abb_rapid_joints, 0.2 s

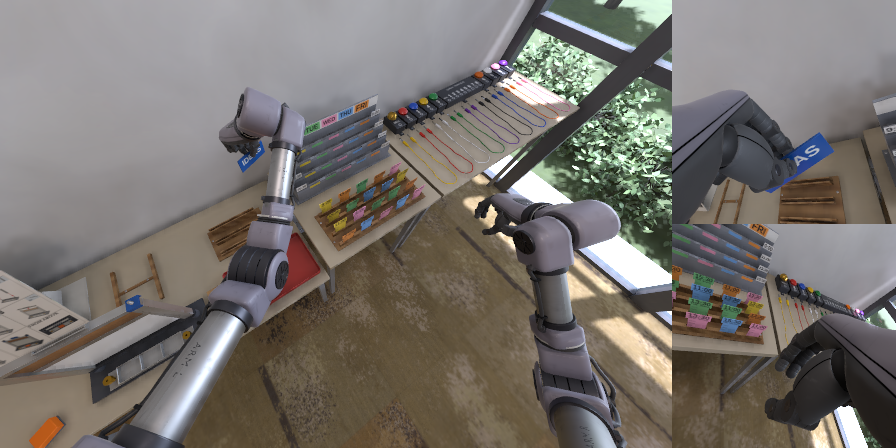R joints 14 39 121 36 -92 19, 501 -400 347, 0 0 -100, 100 0 0, 33, tips 15 23 124, 23 70 125, 5 71 125, -11 40 66, -27 37 59. L joints 57 -13 56 -44 -92 55, 702 247 403, 5 7 -100, -55 -83 -9, 0, tips 15 -40 123, 21 -52 125, 5 -52 124, -12 -43 55, -28 -40 51. Torso joints 532. Base. Head 0 63. Camera 223 0 885, 45 0 -89, 0 -100 0
T_ROB_R: MoveAbsJ [13.7,39.3,121.2,35.6,-91.7,19.2], vmax, fine, tool0;
T_ROB_R: g_MoveTo 32.9;
T_ROB_R: Set_thumb [14.8,22.9,124.2];
T_ROB_R: Set_index [22.6,70.4,125.2];
T_ROB_R: Set_middle [5.0,71.1,124.7];
T_ROB_R: Set_ring [-11.3,40.1,66.0];
T_ROB_R: Set_little [-27.0,37.4,59.1];
T_ROB_L: MoveAbsJ [57.2,-12.8,55.9,-44.5,-91.6,55.4], vmax, fine, tool0;
T_ROB_L: g_MoveTo 0.0;
T_ROB_L: Set_thumb [14.9,-39.5,123.5];
T_ROB_L: Set_index [20.8,-51.8,125.4];
T_ROB_L: Set_middle [5.0,-51.6,124.1];
T_ROB_L: Set_ring [-11.8,-42.6,55.4];
T_ROB_L: Set_little [-27.8,-40.4,50.8];
Set_torso [531.7];
Set_base [0.0,0.0,0.0];
Set_head [0.0,63.0];

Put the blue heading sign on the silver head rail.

T_ROB_R: MoveAbsJ [13.6,39.3,121.4,35.6,-91.7,19.2], vmax, fine, tool0;
T_ROB_R: g_MoveTo 33.0;
T_ROB_R: Set_thumb [14.8,22.2,124.0];
T_ROB_R: Set_index [22.7,70.8,125.2];
T_ROB_R: Set_ring [-11.5,40.1,66.1];
T_ROB_R: Set_little [-27.5,38.1,58.8];
T_ROB_L: MoveAbsJ [57.1,-12.7,56.2,-44.4,-91.7,55.3], vmax, fine, tool0;
T_ROB_L: g_MoveTo 0.2;
T_ROB_L: Set_thumb [17.9,-63.3,112.2];
T_ROB_L: Set_index [19.8,-35.4,117.9];
T_ROB_L: Set_middle [5.0,-43.6,120.1];
T_ROB_L: Set_ring [-11.6,-42.2,55.7];
T_ROB_L: Set_little [-27.4,-39.7,51.4];
Set_base [-24.5,23.6,-1.0];
